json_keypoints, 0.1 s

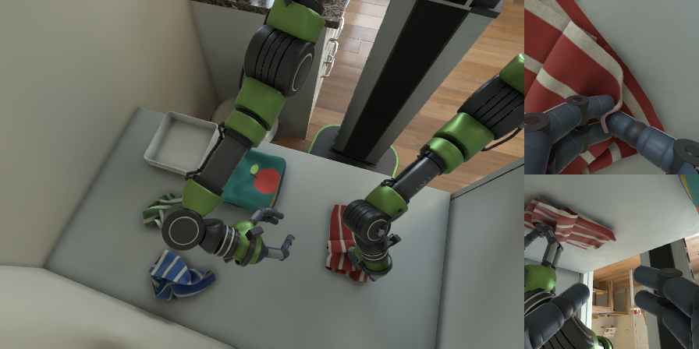R 594 -148 192, -60 43 -67, -54 -84 -6, 36, tips 0 -27 145, 12 26 147, -12 26 147. L 560 75 20, 3 3 -100, 57 82 4, 0, tips 0 3 139, 12 -7 143, -12 -5 143. Base. Camera 709 -109 831, -32 -20 -93, -43 90 -5
{"right": {"points": [666.0, -199.7, 273.1, 609.4, -124.1, 193.7, 578.8, -171.4, 190.6], "thumb": [0.0, -27.2, 145.4], "index": [11.5, 26.3, 146.8], "middle": [-11.5, 26.3, 146.7]}, "left": {"points": [556.7, 70.6, 139.9, 565.5, 82.8, 20.5, 554.0, 66.5, 19.6], "thumb": [0.0, 3.2, 139.3], "index": [11.5, -6.7, 142.9], "middle": [-11.5, -4.7, 142.7]}, "base": [0.0, 0.0, 0.000]}

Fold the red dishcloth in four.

{"right": {"points": [666.1, -199.6, 273.0, 609.5, -124.1, 193.7, 578.9, -171.3, 190.6], "thumb": [0.0, -27.9, 145.8], "index": [11.5, 26.7, 146.9], "middle": [-11.5, 26.6, 146.8]}, "left": {"points": [556.6, 69.7, 140.0, 565.4, 81.9, 20.6, 553.9, 65.5, 19.7], "thumb": [0.0, -12.0, 130.4], "index": [11.5, 6.6, 136.5], "middle": [-11.5, 10.3, 135.6]}, "base": [0.2, 0.0, 0.000]}
